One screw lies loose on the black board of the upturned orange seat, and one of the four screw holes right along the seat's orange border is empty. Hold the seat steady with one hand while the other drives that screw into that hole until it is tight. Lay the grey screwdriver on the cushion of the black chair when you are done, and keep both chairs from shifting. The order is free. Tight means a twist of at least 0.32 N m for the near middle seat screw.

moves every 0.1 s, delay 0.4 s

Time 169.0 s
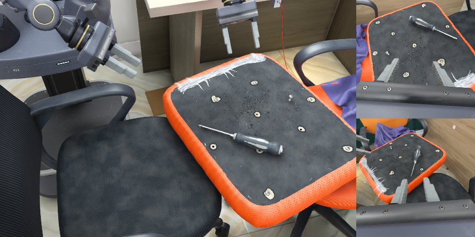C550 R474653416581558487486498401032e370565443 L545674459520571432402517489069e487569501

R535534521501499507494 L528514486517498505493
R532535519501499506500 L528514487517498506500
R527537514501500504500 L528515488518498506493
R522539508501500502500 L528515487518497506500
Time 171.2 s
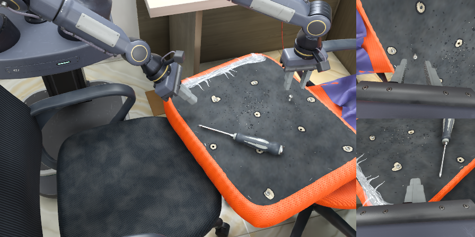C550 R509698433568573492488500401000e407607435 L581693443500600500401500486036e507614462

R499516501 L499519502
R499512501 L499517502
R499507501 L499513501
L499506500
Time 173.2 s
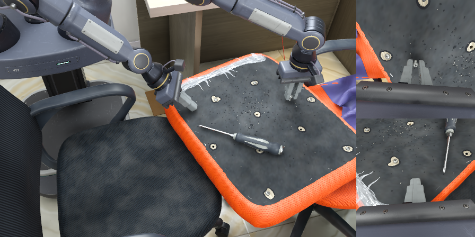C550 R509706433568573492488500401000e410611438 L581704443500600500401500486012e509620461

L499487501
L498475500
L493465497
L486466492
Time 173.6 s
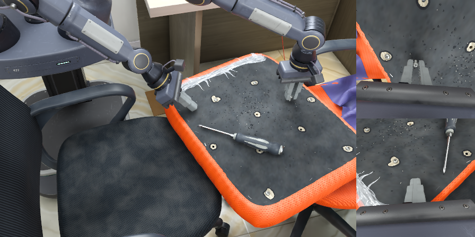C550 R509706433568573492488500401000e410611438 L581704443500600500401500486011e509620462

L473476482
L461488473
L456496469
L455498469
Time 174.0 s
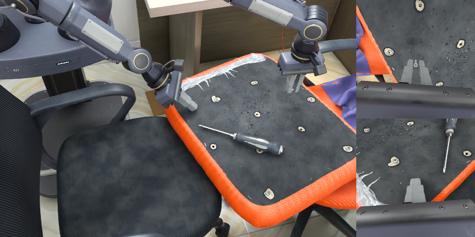C550 R509706433568573492488500401000e410611438 L580694442500600499401500486011e507614461

L454499469
L454499469
L454499469
L454499469
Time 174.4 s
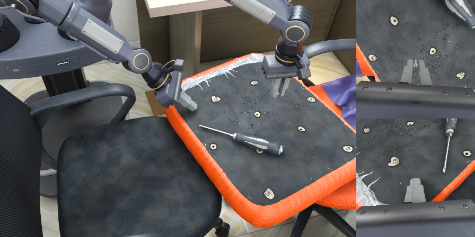C550 R509706433568573492488500401000e410611438 L564690431500600499401500486011e497600455

L454499469
L456499470
L455499469
L458502471
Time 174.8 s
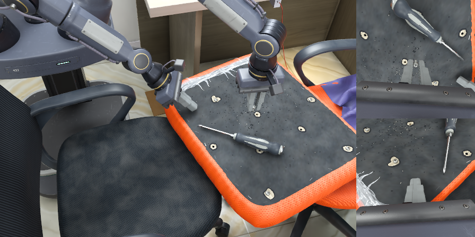C550 R509706433568573492488500401000e410611438 L546690418500600500401500486011e486592448

L467511478
L482521489
L493523496
L497520499
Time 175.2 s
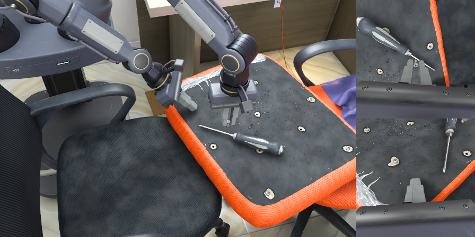C550 R509706433568573492488500401000e410611438 L527690405500600500401500486011e475588443

L499511501
L499503501
hold
hold
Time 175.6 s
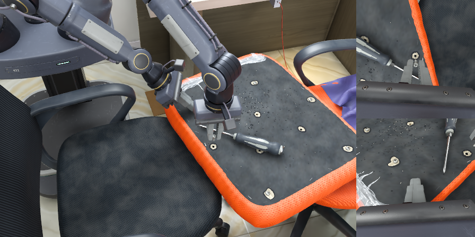C550 R509706433568573492488500401000e410611439 L521698400500600500401500486011e471591438

L500504500
L500509500
L499509500
L499505501
L499504501
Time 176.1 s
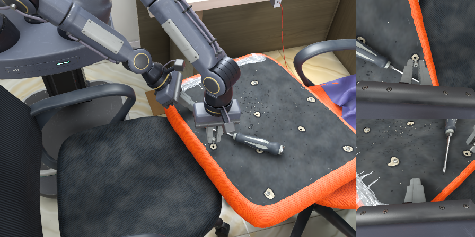C550 R509706433568573492488500401000e410611439 L521700400500600500401500486011e471593437

L500503501
hold
L499500500500503500500
L499500500500522500500
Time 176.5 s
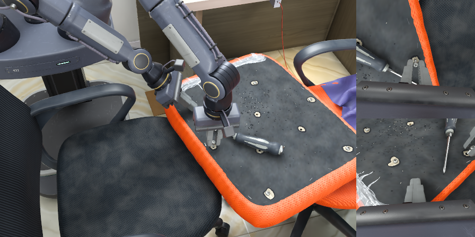C550 R509706433568573492488500401000e410611439 L521704400500600500401500486011e472595436

L499501500500543500500
L499501500500555500500
L498501500500556500500
L498500501500557500500
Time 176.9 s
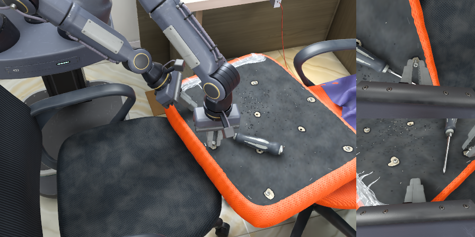C550 R509706433568573492488500401000e410611439 L521705400500600500401500488011e472595436

L498501501500557500500
L498501501500559500500
L497500501501558500500
L497500501501557500500
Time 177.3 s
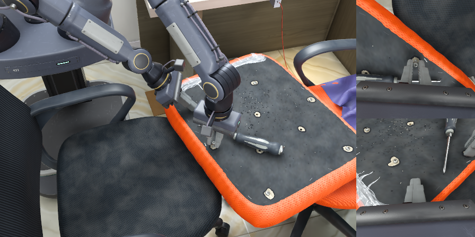C550 R509706433568573492488500401000e410611438 L521705400500600500415500553011e477594440

L497500501501557501500
L497500502501556501500
L497500502501557500500
L497500502500558500500
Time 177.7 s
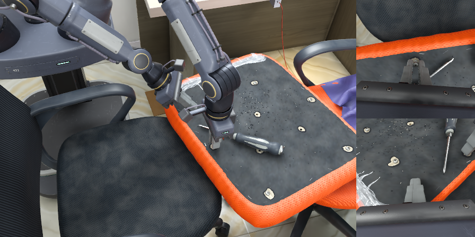C550 R509706433568573492488500401000e410611438 L521705399501600499471501596011e482593444

L497500502501557501500
L498500503501557501500
L498500503501558500500
L498500503501558500500
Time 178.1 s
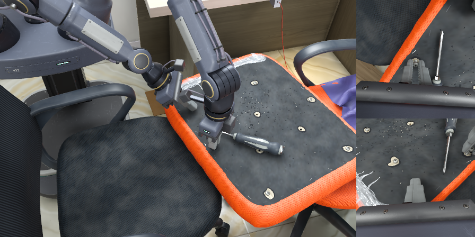C550 R509706433568573492488500401000e410611439 L521705399501600500558500582011e487594448

L498500503501557500500
L499500503501557500500
L499500503500557500500
L499500503500557500500
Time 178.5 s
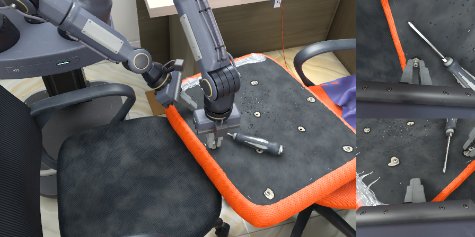C550 R509706433568573492488500401000e410611439 L521705399500600499599500514011e493595453

L500500502500557499500
L500500502501557499500
L500500502500557499500
L500500502500557500500
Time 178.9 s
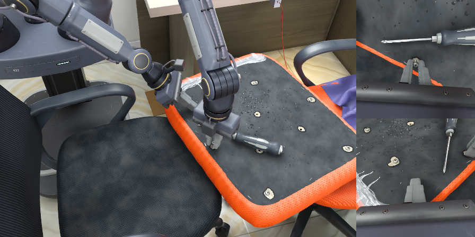C550 R509706433568573492488500401000e410611439 L521705399500600499578500438011e497597457

L500500501500553500500
L500498501500534500500
L500496501500513499500
L500496501500502499500
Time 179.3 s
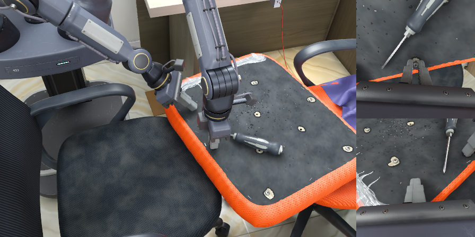C550 R509706433568573492488500401000e410611438 L520705399500600500519500402011e501600460

hold
hold
L500496501500500500519
hold
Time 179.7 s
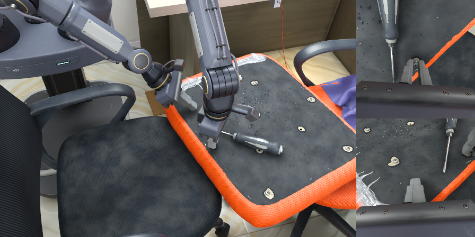C550 R509706433568573492488500401000e410611438 L520705400500600500459500409011e503602462

hold
hold
L499497500
hold
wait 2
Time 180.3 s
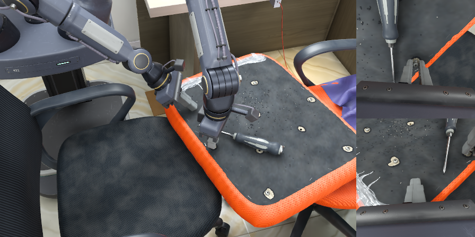C550 R509706433568573492488500401000e410611438 L521704400500600500459500409019e503602463

hold
hold
L499500501
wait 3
L499488500
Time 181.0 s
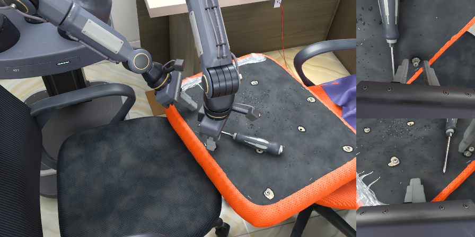C550 R509706433568573492488500401000e410611438 L521704400500600500459500409030e503602463

L500477500
L503468500
L507467501500500499507
L514474499497500493500
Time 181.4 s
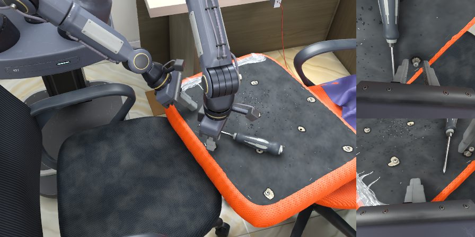C550 R509706433568573492488500401000e410611438 L521704400500600500459500409030e503602463

L519485498494500487514
L525493498493500484500
L528496498493500484507
L530498498492500484500
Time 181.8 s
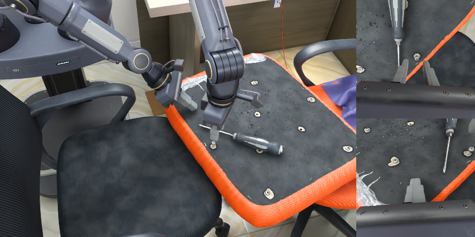C550 R509706433568573492488500401000e410611438 L523692400502600499459500409030e501596465

L530498499492500484506
L531497499492500483500
L529498498493500484503e496498495
L528504498493500485500
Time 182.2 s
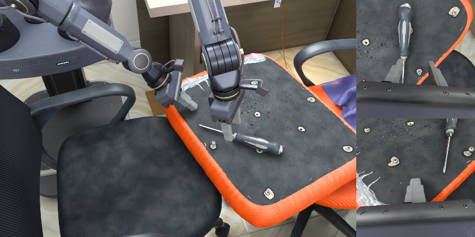C550 R509706433568573492488500401000e410611438 L534689399523597490459500409051e499590467

L526510498494500487500
L522513499495500490500
L516513500497500493500
L510509501498500495500
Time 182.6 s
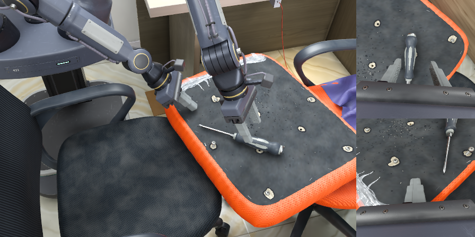C550 R509706433568573492488500401000e410611438 L547689398545587480459500409060e496588466

hold
hold
hold
hold
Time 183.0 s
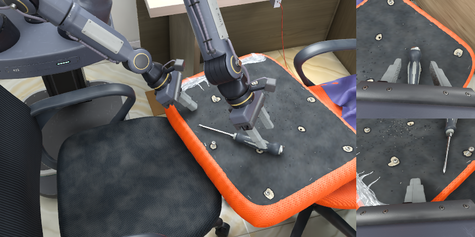C550 R509706433568573492488500401000e410611438 L555695398555579475459500409060e496591461

hold
L502504499500500500497
L506509497500499500496
L509514496
L510516496
L509515496500500500497
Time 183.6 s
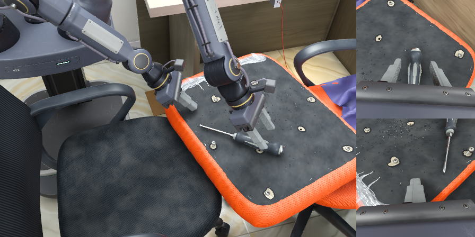C550 R509706433568573492488500401000e410611439 L556695398556579475459500409060e495592459

L507511497
L506508498500500500497
L505506498
L503503499
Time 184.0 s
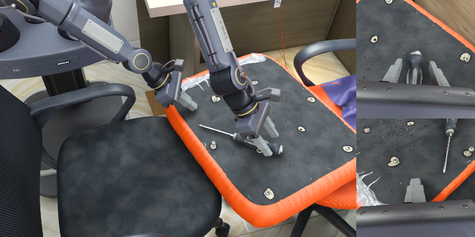C550 R509706433568573492488500401000e410611439 L560702396556579475460500408053e497598457

hold
hold
L499499501500500500497
L499499500500500500496
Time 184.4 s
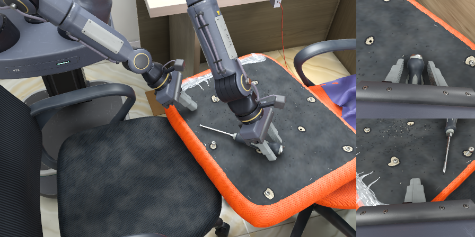C550 R509706433568573492488500401000e410611439 L563705394556579476460500408050e499603456

hold
L499498501500500500497
L499498501
L499499501500500499497
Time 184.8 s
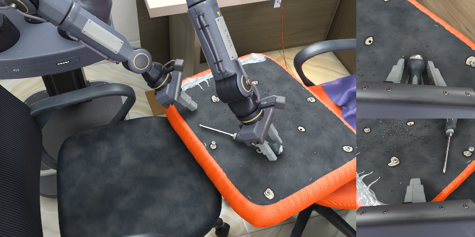C550 R509706433568573492488500401000e410611439 L563706395556579476460500408046e500604456

hold
L499499500500500500497
hold
L499498501499500500497
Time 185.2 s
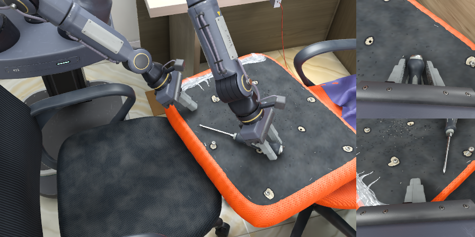C550 R509706433568573492488500401000e410611439 L563705395556579476460500408040e500603456

hold
hold
L499499500
hold
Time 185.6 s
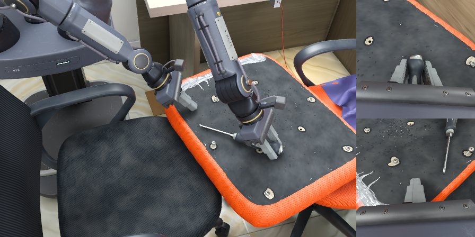C550 R509706433568573492488500401000e410611439 L563706394556579476460500408036e499604455

L499499500500500500496
L499499500500500500509
hold
hold
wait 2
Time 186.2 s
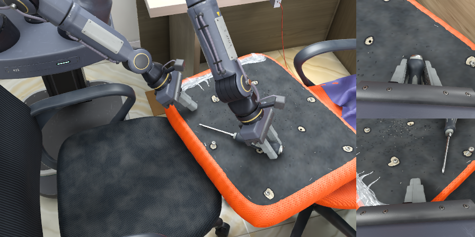C550 R509706433568573492488500401000e410611439 L563706395556579475460500408035e499603455

hold
L497486501501500503500
L495473502503500506500
L494461503504500509500
L492457503505500511500
L490454505505500511500
L486454506505500511500
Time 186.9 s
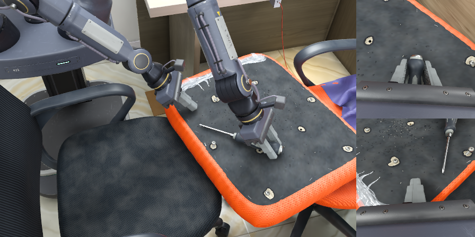C550 R509706433568573492488500401000e410611439 L563704394555580476460500408036e500603457

L481454509505500512500
L477455510505500512500
L474456512506500512500
L470457514506500512500
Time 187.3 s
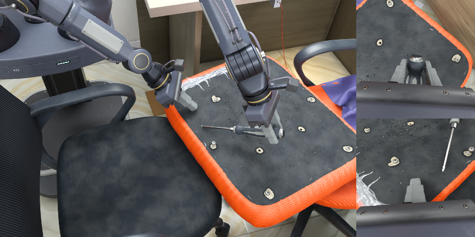C550 R509706433568573492488500401000e410611439 L560688396543588481460500408036e502596466

L468460515506500512500
L466461517506500513500
L464466517506499514500
L465473517507499513500e497494507
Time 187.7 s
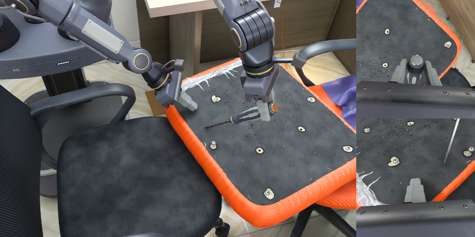C550 R509706433568573492488500401000e410611438 L551669399527595488460500408036e499588472

L468480515507500513500e499498504
L475485513506500512500
L483491508505499512500
L490495505505499510500
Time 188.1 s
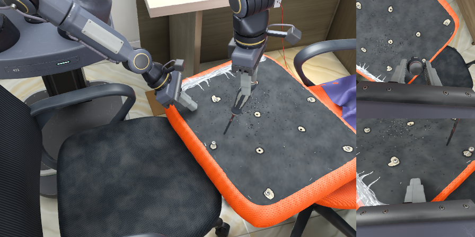C550 R509706433568573492488500401000e410611438 L537654406509599495460499409036e495581477

L494498503504500509500
L495498502503500507500
L497499502502500504500
L498499501
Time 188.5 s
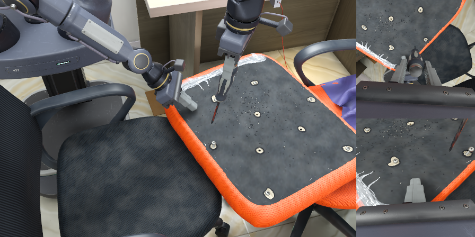C550 R509706433568573492488500401000e410611438 L527648410493600503459500409036e495581478

hold
hold
L496497495499500497490
L493495488497500494500
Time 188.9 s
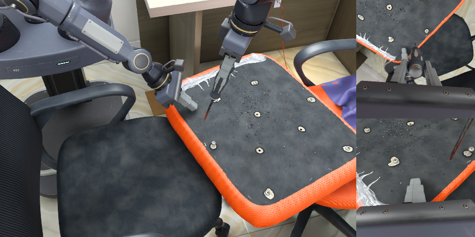C550 R509706433568573492488500401000e410611438 L525648411481598508460500408036e497584475

L490493482496500491500
L489493480495500490500
L490493481495500490500
L491494485496500492500
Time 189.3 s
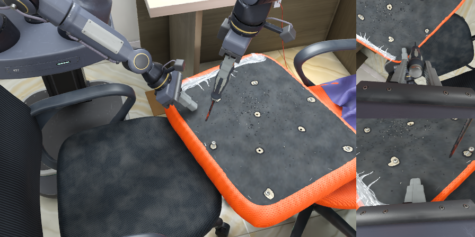C550 R509706433568573492488500401000e410611438 L524647410482598508460500408036e497584474

L494496492498500495500
hold
hold
hold
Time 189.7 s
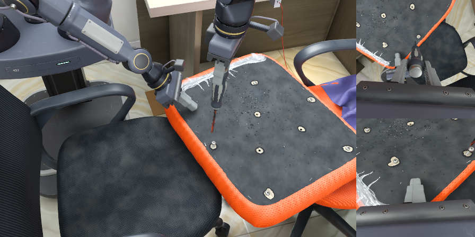C550 R509706433568573492488500401000e410611438 L521645402496600502460500408035e493580474

hold
L499499501500478500500
L499499501500455500500
L499498500500446500500
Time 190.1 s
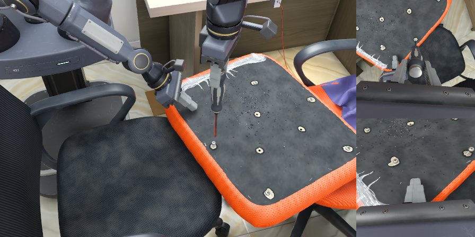C550 R509706433568573492488500401000e410611438 L519644400500600500460500408035e492579473

L499498500500445500500
L499499501500444500500
L499499501500443500500
L499498500500445500500
